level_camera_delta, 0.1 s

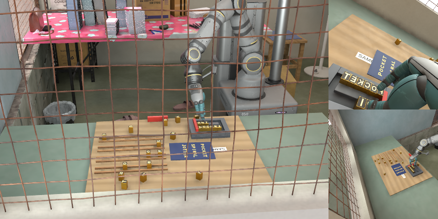R 134 662 1258, 25 97 -1, -17 4 -99, 11, tips 13 23 104, 13 56 105, 5 37 56. Base. Camera 743, 0 45 89, 100 1 0

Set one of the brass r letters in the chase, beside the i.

R478499491505546499502t500499500i500501500m500500505 B500500500
